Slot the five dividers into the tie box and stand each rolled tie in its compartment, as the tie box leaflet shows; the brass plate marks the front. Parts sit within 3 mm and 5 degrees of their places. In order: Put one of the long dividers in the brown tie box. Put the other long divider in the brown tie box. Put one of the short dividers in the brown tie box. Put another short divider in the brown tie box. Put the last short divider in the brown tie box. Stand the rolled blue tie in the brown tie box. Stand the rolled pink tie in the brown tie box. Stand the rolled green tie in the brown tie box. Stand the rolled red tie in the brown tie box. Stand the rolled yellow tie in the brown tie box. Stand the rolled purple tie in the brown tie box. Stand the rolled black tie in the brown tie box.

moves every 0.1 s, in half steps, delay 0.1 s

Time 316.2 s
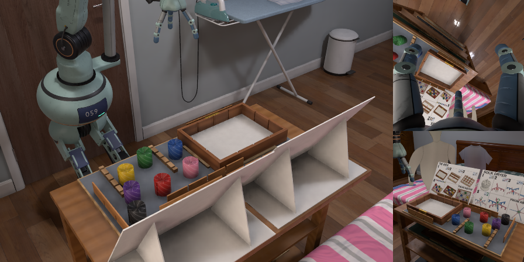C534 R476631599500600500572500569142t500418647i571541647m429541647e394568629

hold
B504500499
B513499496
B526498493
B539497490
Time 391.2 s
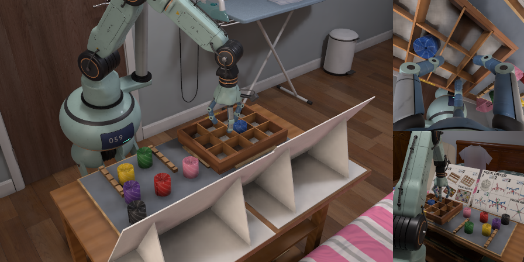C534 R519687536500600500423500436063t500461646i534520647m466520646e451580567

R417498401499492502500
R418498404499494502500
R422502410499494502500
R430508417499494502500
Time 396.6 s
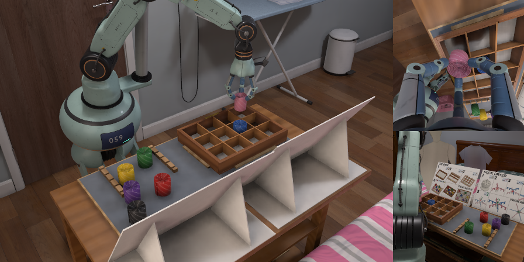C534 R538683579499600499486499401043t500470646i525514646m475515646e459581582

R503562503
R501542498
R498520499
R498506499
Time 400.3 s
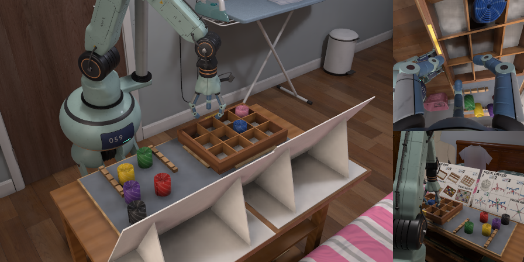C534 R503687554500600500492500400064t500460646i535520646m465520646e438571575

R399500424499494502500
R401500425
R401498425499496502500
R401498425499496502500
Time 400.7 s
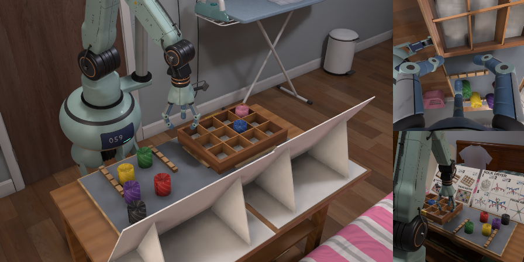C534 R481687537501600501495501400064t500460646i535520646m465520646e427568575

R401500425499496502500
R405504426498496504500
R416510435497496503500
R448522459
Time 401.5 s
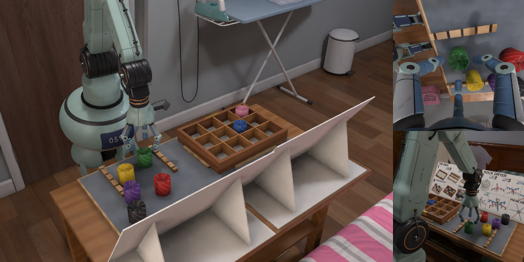C534 R453692515500600500499500400064t500460646i535520646m465520646e423568570

hold
hold
R499518497
R497534497
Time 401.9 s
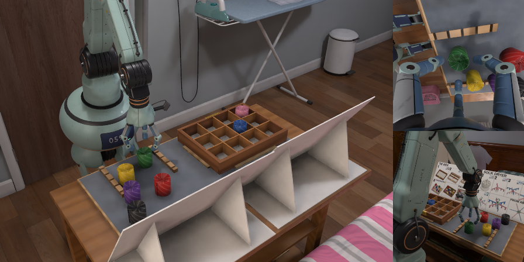C534 R453692515500600500499500400064t500460646i535520646m465520646e423568570

R499534497
R498526499t500504500i496498500m504498500
hold
R500504500
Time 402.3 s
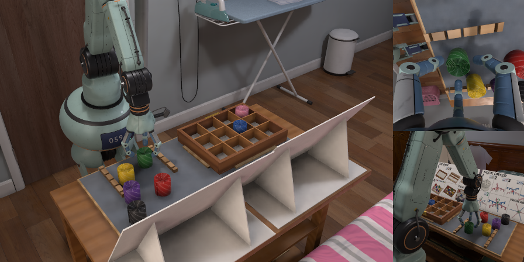C534 R452699515500600500499500400062t500461646i534519646m466520646e426571565

Rt500504500i496498500m504498500
Rm504498500
Rt500504500i496498500m504498500
Rt500504500i496498500m504498500
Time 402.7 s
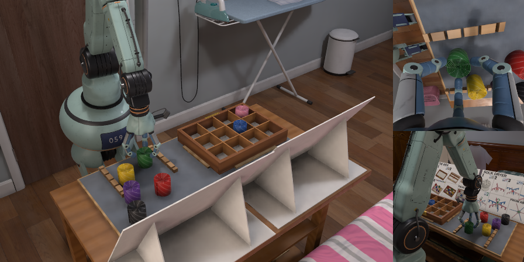C534 R452700515500600500499500400052t500466646i529517646m471517646e426571565

Rt500499500m504498500
Rt500500501i499500500m501499500
Rt500504499i495497498m504497498
Rt500508498i491495497m509495497
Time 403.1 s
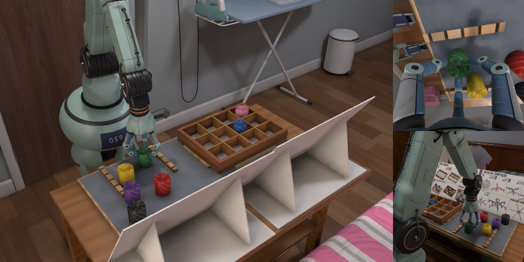C534 R452699515500600500499500400049t500467647i528516647m473516647e426571565

Rt500509497i489494496m511494496
hold
hold
hold
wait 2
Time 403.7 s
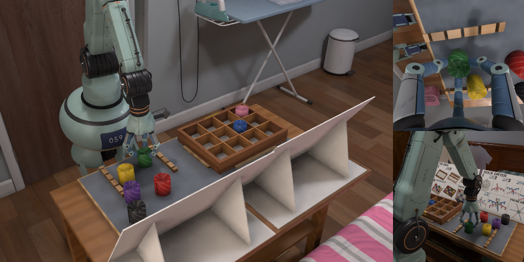C534 R452700515500600500499500400044t500469646i526515646m475515646e426571565

hold
R500496500
R500478500
R502456501
R506428500
R519412501500496500500
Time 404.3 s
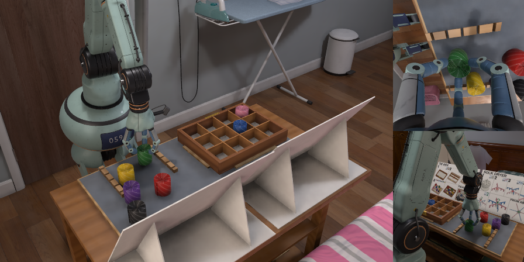C534 R452695515500600500499500400044t500469646i526515646m475515646e424569568

R556436510502492501500
R595468515502488501500
R614490517500484500500
R619500521500482500500
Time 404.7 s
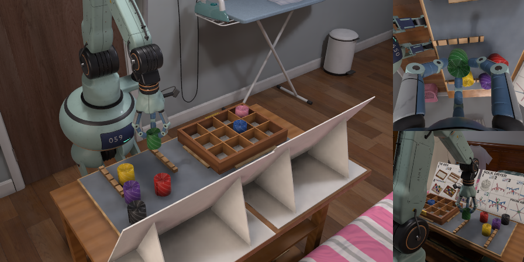C534 R464681517499600500505500400044t500469646i526515646m475515646e423567574

R616502522501482498500
R619502521501484498500
R622502520501484498500
R620502519501482498500
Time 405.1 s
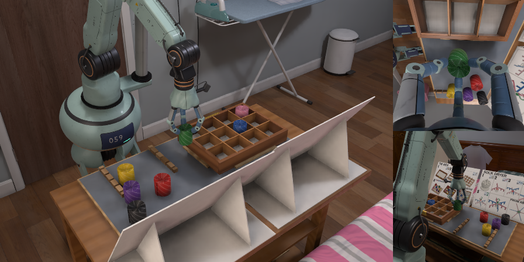C534 R490680522499600499518500402044t500469646i526515646m475515646e434572569

R620502519501482498500
R619504521501484498500
R617510520501484498500
R607520518501484498500
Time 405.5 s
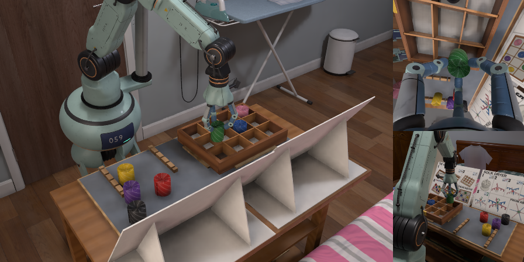C534 R516680526499600500530500405043t500469646i526515646m475515646e449580565

R568546513501490498500
R528570505
R504564500
R500544500
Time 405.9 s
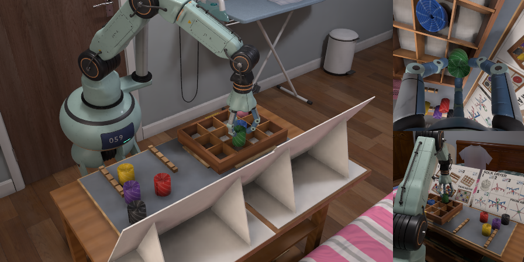C534 R532690529499600500537501407043t500469646i526515646m475515646e462590562

R500522500
hold
hold
hold
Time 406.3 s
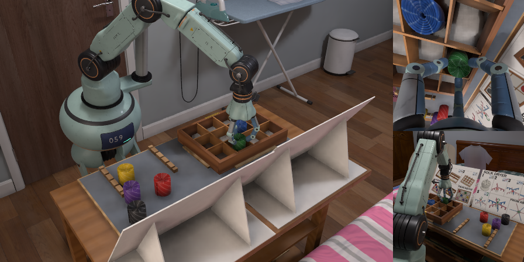C534 R532696529499600500537501407043t500469646i526515646m475515646e463592562

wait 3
R498504499
R499508497
R497510497
R499510497t500505498i493497498m507496498
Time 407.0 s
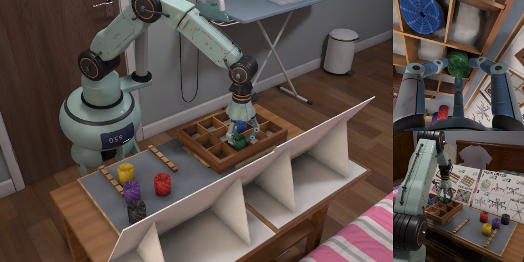C534 R532697529499600500537500407043t500469646i526515646m475515646e463592561

R498506499t500502499i498499499m502499499
Rt500499500i501500500m499501500
Rt500497500i503501500m497502500
Rt500495500i504502500m496502500
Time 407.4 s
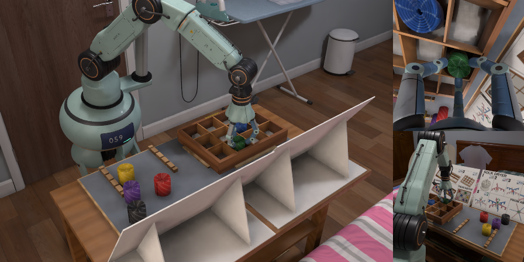C534 R531698528499600500537500407046t500469646i527515646m474515646e464593561

Rt500494500i505503500m494503500
Rt500496501i504503501
hold
Rm499501501
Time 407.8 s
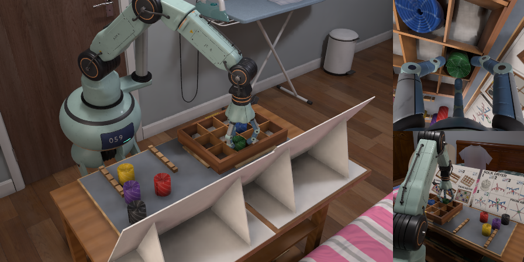C534 R531698528499600500537500407057t500463646i531518646m469518646e464593561

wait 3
R500496500
R500474500
R493454495t500498500i502501500m498501500
R464452472500498500500
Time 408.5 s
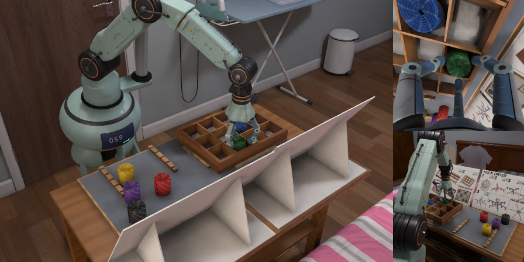C534 R531696528499600500537500407060t500462647i532519647m467519647e463592561

R432464449
R414480435500500500500
R406494429
R404500428
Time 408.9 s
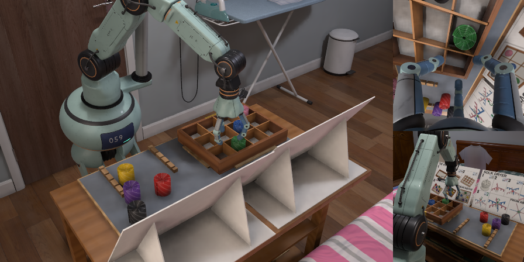C534 R519688518500600500538500407063t500460647i534520647m466520647e453585560

R400498427
R402498427
R403500426
R403498426
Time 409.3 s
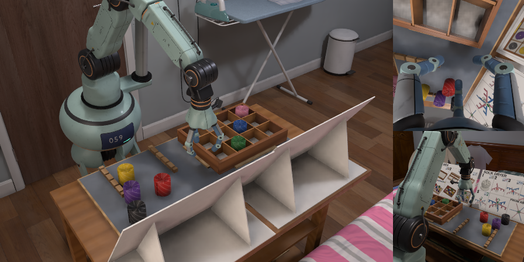C534 R494687500500600500538500407063t500460647i534520647m466520647e442581554

R402498427498500499500
R409504432
R421512439
R451524461
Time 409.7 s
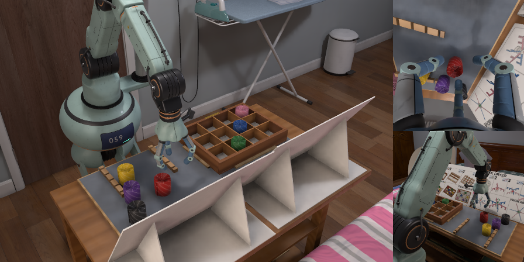C534 R476687487501600500538499407063t500460647i534520647m466520647e436581551

R482530486
R500520500
R502506501499500502500
R500500500
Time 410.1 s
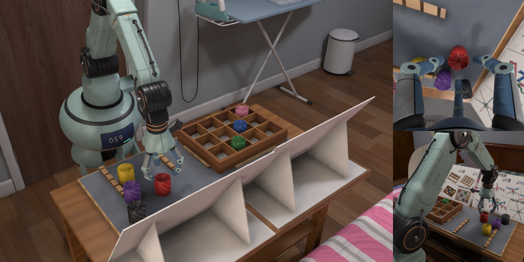C534 R470692482501600500538499407063t500460647i534520647m466520647e435583547

hold
hold
hold
R502518501
R502534501
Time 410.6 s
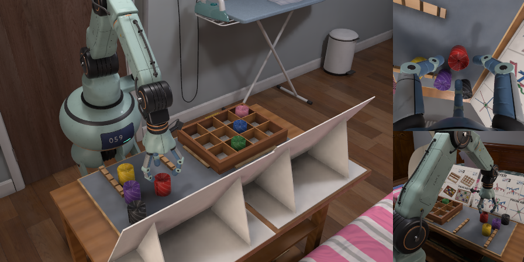C534 R470692482500600499538499407063t500460647i534520647m466520647e435583547

R501534498
R501524498t500505500i496497500m505497500
R500512500
Rt500505500i496497500m505497500
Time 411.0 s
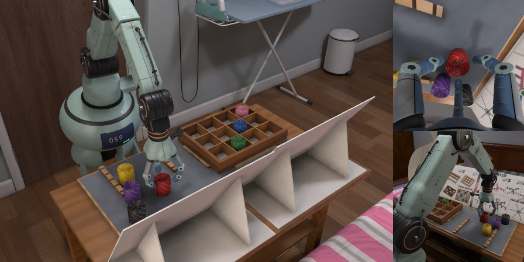C534 R470699481500600500538500407059t500463647i532519647m468519647e437586544

Rt500505500i496498500m505497500
Rt500505500i496498500m505497500
Rt500505500i496498500m505497500
Rt500501500i499500500m501499500
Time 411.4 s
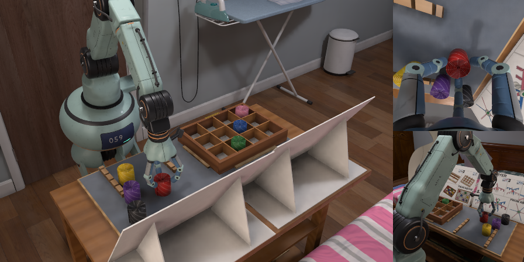C534 R470699481500600500538499407049t500468647i529516647m473516647e437586544

Rt500504498i495497498m506497497
Rt500508497i490495497m510494496
Rt500510497i488493496m512493496
Rm511493496
hold
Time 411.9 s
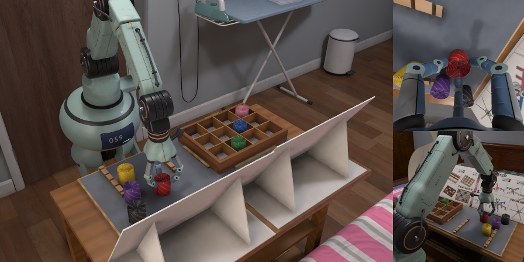C534 R470699481500600499538499407045t500470646i527515646m475515646e437586544

hold
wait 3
R500496500
R500478500
R502454501
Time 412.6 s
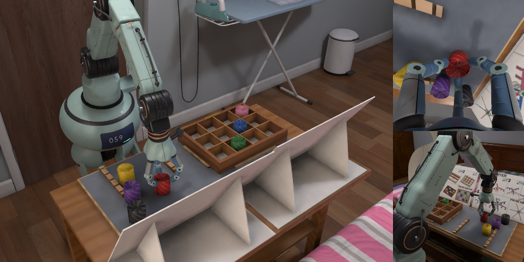C534 R470699481500600500538499407044t500470646i527515646m475514646e437586544

R508424507
R519408517
R552432541m510496497
R583472562
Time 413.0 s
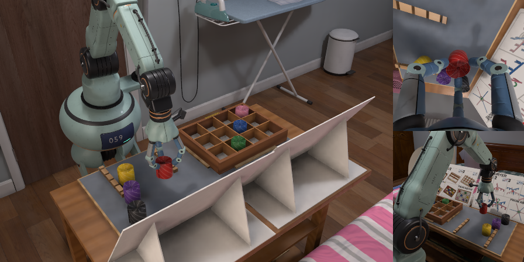C534 R473682484501600499538499407043t500470646i527515646m475514646e434580550

R600494573
R599500575
R599500575
R599500575
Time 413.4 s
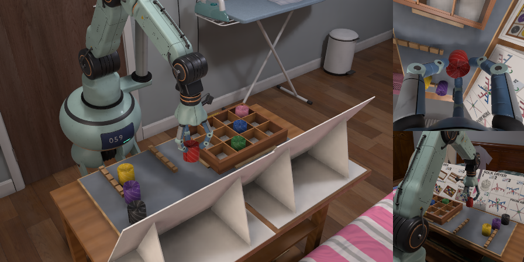C534 R498680503500600499538499407043t500471646i527515646m475514646e442580558

R599502575
R601502576
R601500576
R601500576
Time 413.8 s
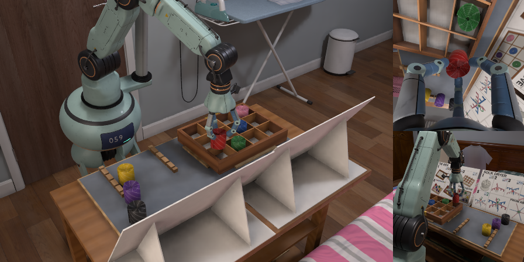C534 R517680517500600499538499407043t500471646i527515646m475514646e449582561

R600500573
R599500575i490493496
R599500575
R599502575
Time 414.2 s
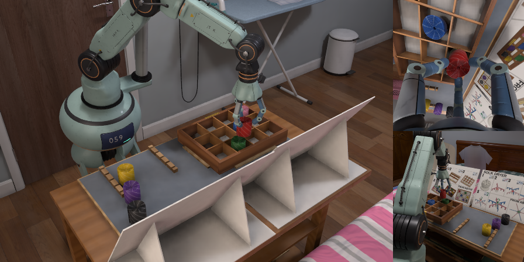C534 R539680534500600499538500407043t500471646i527515646m475514646e461589565

R598504573
R589514567
R561544547
R528570520
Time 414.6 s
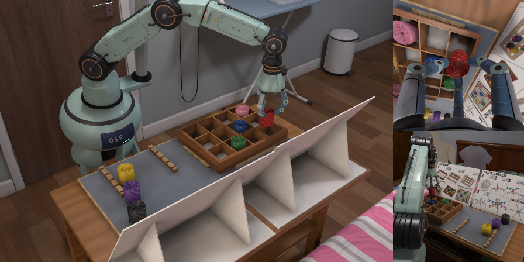C534 R559683550500600499538500407043t500471646i527515646m476514646e476600571

R508566506
R500546500
R498522499
hold
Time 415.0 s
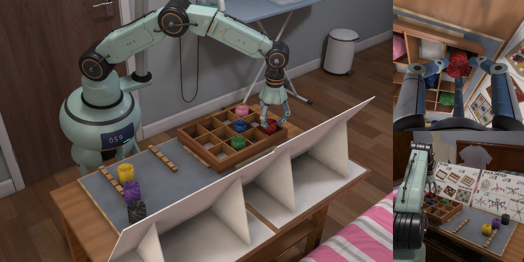C534 R561695551500600500538500407043t500471646i527515646m476515646e480607571

hold
hold
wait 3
R498506499
R499510497
